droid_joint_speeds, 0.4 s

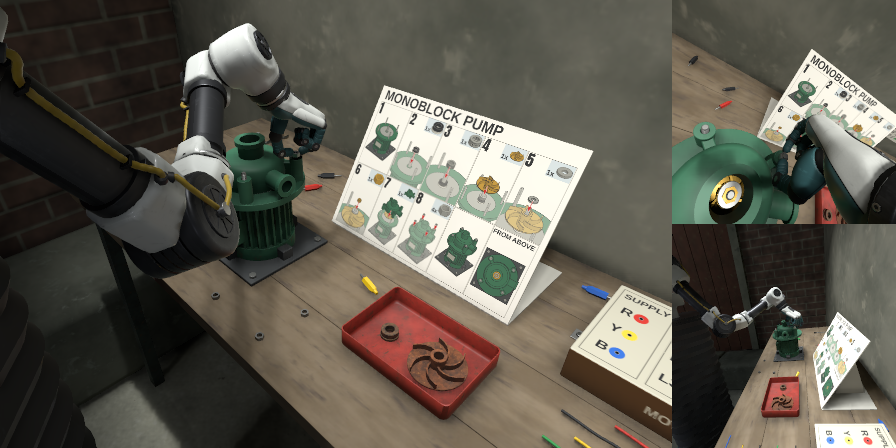R joints 18 25 91 -3 -90 60, 481 -459 193, 1 8 -100, 44 -89 -7, 4, tips 18 33 106, 18 59 108, 7 45 63, -10 42 56, -22 41 51. Torso joints 443. Base. Camera -315 -438 592, 82 -9 -57, -12 -99 -1

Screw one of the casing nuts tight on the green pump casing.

[-0.40, 0.72, 0.21, 1.60, 0.96, -1.63, 0.90, 0.000, -0.004, -0.003, -0.002, 0.005, 0.000, 0.000, -0.003, 0.010, 0.000, -0.003, 0.005, 0.002, 0.000, 0.003, 0.000, 0.000, 0.000, 0.000]
